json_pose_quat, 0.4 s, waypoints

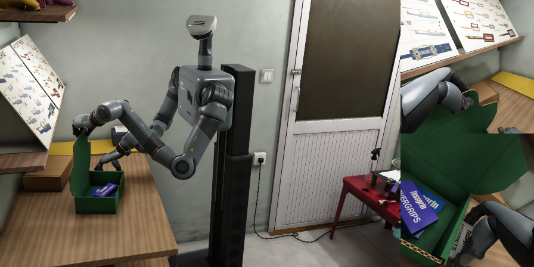R 470 -86 28, 5 2 -100, 94 -34 4, 79, tips 16 -15 120, 26 75 125, 6 86 124, -15 75 121. L 562 -31 271, -1 -53 -85, -89 39 -23, 0, tips 17 -38 123, 24 -54 125, 6 -53 124, -13 -49 121. Base. Camera 639 1490 807, -34 -88 -34, -94 35 4
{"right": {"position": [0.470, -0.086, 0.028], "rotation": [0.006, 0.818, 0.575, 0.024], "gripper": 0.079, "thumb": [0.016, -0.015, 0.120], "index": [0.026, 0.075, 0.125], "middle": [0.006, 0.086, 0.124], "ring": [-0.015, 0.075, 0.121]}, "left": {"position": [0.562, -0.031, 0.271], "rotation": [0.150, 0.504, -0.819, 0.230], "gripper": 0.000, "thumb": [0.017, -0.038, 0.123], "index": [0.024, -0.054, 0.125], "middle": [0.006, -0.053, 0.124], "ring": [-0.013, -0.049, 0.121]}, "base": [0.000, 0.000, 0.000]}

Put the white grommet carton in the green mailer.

{"right": {"position": [0.450, -0.093, 0.115], "rotation": [0.007, 0.818, 0.575, 0.025], "gripper": 0.064, "thumb": [0.017, -0.010, 0.121], "index": [0.025, 0.063, 0.123]}, "left": {"position": [0.561, -0.031, 0.272], "thumb": [0.019, -0.049, 0.120], "index": [0.023, -0.046, 0.122], "middle": [0.006, -0.052, 0.123], "ring": [-0.013, -0.047, 0.120]}}
